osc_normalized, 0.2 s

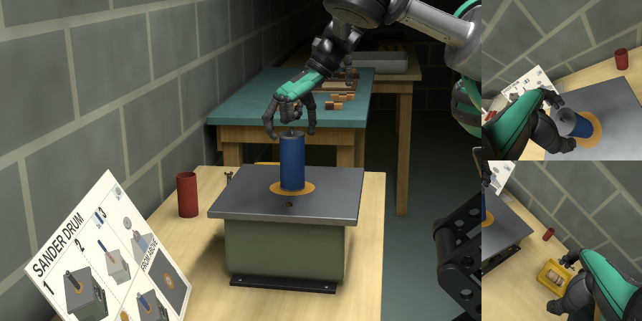R 408 -336 339, -1 -1 -100, 98 18 -1, 76, tips 15 1 125, 24 92 126, 6 92 125, -10 40 66, -22 39 59. L 454 6 295, 0 0 -100, -91 -42 0, 68, tips 15 -5 124, 24 -88 126, 6 -88 126, -10 -41 64, -21 -39 56. Base. Camera 237 1272 633, 24 -92 -30, -97 -24 -4

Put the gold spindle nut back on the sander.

[0.000, 0.000, 0.000, 0.000, 0.000, 0.000, -0.58, 0.000, 0.000, 0.000, 0.000, 0.000, 0.000, 0.000, 0.000, 0.000, 0.000, 0.000, 0.000, 0.000, 0.000, 0.000, -0.001, -0.001, 0.104, 0.000, 0.000, 0.000, -0.42, 0.000, 0.000, 0.000, 0.000, 0.000, 0.000, 0.000, 0.000, 0.000, 0.000, 0.007, 0.009, 0.000, 0.000, 0.006, 0.000, 0.000, 0.000]
